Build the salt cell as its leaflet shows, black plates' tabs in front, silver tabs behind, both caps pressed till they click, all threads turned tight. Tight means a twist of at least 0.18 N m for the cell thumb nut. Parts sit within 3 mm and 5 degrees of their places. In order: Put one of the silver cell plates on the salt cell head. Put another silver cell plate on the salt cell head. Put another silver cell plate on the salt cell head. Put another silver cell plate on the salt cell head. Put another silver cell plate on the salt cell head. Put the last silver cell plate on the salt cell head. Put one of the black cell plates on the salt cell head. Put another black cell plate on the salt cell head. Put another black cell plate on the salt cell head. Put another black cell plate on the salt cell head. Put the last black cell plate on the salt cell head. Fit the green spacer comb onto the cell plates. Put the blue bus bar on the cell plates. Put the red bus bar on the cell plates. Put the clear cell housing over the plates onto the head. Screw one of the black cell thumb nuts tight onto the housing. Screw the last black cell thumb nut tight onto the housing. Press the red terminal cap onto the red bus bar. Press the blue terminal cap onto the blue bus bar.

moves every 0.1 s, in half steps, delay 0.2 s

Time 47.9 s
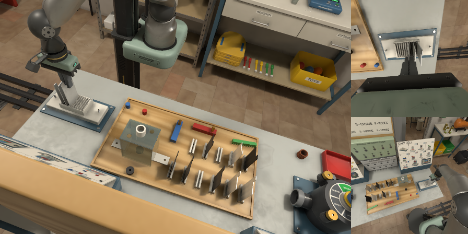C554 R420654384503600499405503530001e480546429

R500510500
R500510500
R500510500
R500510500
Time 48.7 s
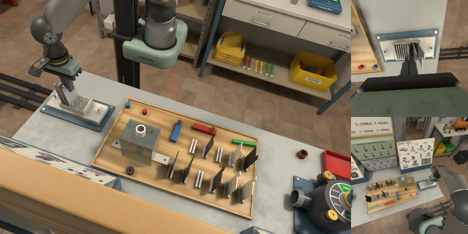C554 R420658384503600499405503530001e479547427

hold
R500502500500500500510
R500502500500500500507
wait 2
R500494502
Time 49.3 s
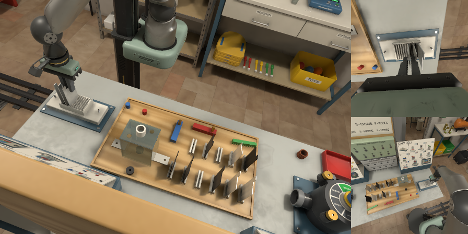C554 R420659384503600499405503530005e479547427

R498482502
R498466500
R498456500
R511450495
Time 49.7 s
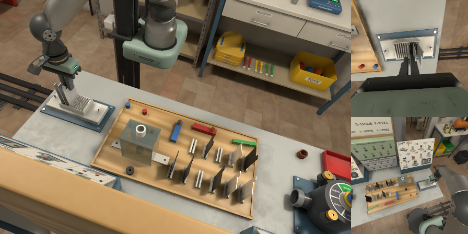C554 R420656384503600499405503530006e479547428

R532446490
R557458482
R582476475
R597492469
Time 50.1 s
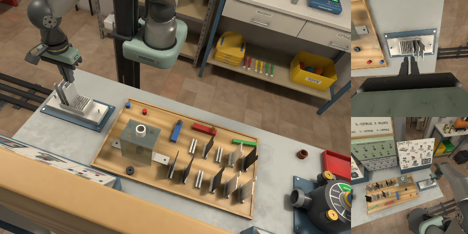C554 R425645382502600499405503530006e483543433

R601500468
R599502468500498500500
R599502470
R601504470
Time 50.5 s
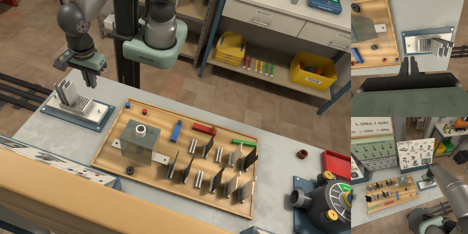C554 R446643376502600499405502530006e492539438

R601504468500500500500
R599504468
R599504470500500500500
R601504470
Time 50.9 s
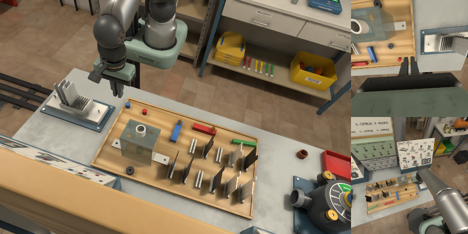C554 R468644369502600499405502530006e499538439

R601502468
R599504468500498500500
R599504468
R601504470
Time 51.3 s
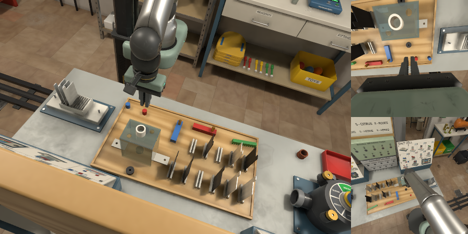C554 R491644362501600499404501530006e507540438

R599504470500500500500
R599504468
R601504468
R599502470
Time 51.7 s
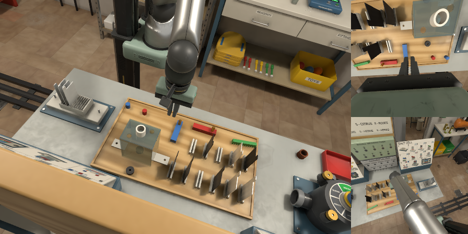C554 R513645354501600500404501529006e515543435

R599502470
R601504470500498500500
R601504470
R597504469500500500500
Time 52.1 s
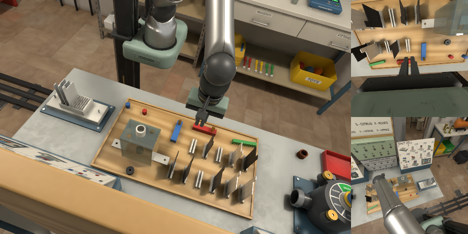C554 R535646347501600500404501529006e525548430

R599504470
R595510469
R587516472
R566524479
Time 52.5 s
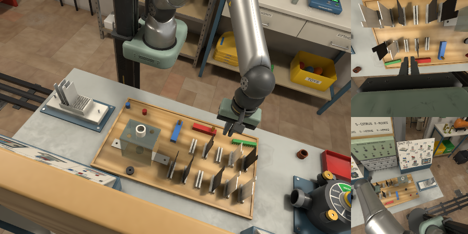C554 R558647341500600500404500528006e535557424

R542528488
R519524495500500500500
R506514497
hold
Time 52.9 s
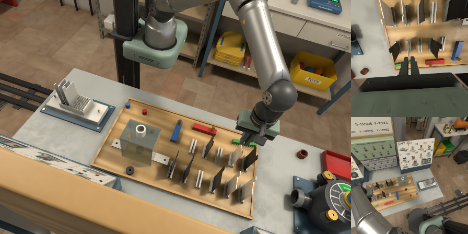C554 R570652337500600500404500528006e542567419

R498502500
hold
hold
hold
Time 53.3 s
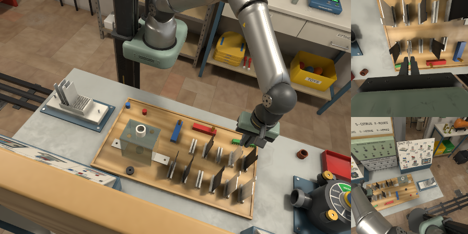C554 R570654336500600500404500528006e543568418

R500506500500500500516
R498516500
R498526500
R498530500
R498532500
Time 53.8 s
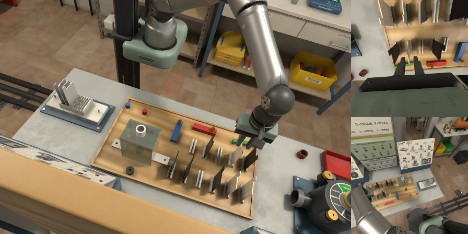C554 R570656336500600500404500528022e543569418

R498530500
R500526500
R500520500
R500510500
